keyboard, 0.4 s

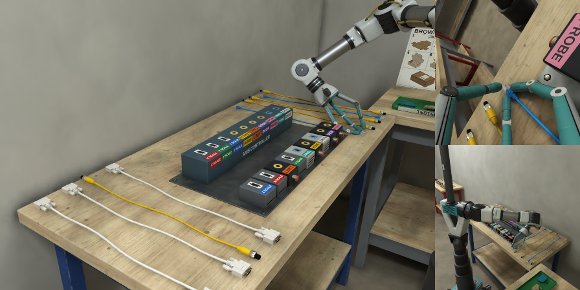R 501 518 1279, 66 62 -43, -52 79 34, 16, tips 0 -17 199, 12 5 199, -12 5 199. Base. Camera 532, 0 41 91, 100 0 0

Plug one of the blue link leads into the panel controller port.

> x16 index -1 4 1 middle 3 3 1
